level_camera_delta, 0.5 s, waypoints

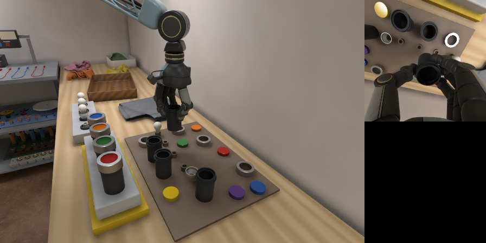R -21 306 652, 0 100 1, -66 -1 75, 45, tips 0 -29 174, 30 21 176, 0 39 178, -30 23 176. Camera 1279, 1 46 89, 100 -2 0

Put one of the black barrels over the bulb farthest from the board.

R349484606501454502485t500530488i500491497m500468491r500488496
